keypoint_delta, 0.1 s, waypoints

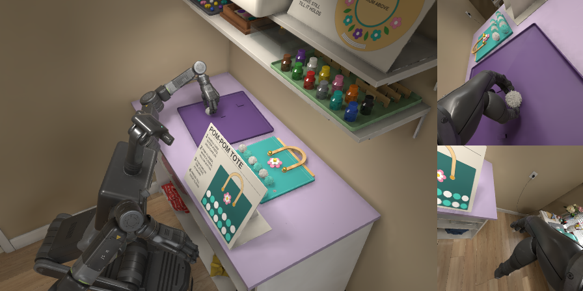R -157 1016 621, 0 100 0, 100 0 -6, 96, tips 15 -12 123, 21 106 124, 4 106 125, -13 107 122, -28 104 102. L -82 1223 1599, 0 100 0, -55 0 84, 39, tips 15 -20 124, 23 -74 125, 6 -75 125, -10 -40 66, -21 -39 60. Base. Camera 2060, -2 68 73, 100 3 0

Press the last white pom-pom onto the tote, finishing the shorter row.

R500500499501501501501501501 L501499500503501494496501504t500495500i500505500m500506500r500501500l500500499 B500500500
